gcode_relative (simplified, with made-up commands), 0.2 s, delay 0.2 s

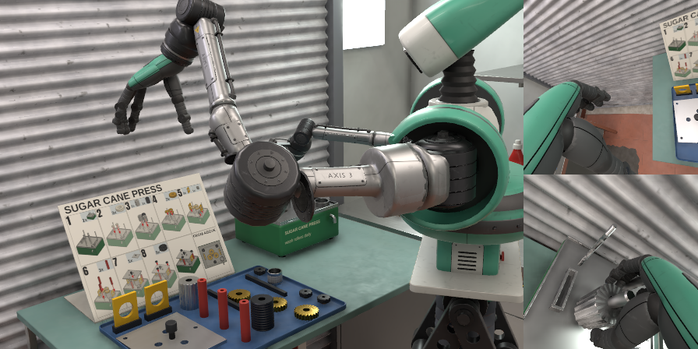R 526 -566 177, 1 0 -100, 78 -63 1, 62, tips 15 8 124, 24 85 126, 6 85 125, -10 41 63, -22 40 56. L 504 207 526, 0 0 -100, -100 0 0, 96, tips 15 12 123, 21 -106 124, 4 -106 125, -13 -107 122, -28 -104 102. Base. Camera -48 1209 739, 33 -91 -26, -94 -33 -4

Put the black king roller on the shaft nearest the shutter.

T1 G91 G1 X-0.8 Y-0.3 Z7.5 A0.0 B0.0 C0.0 S60.3
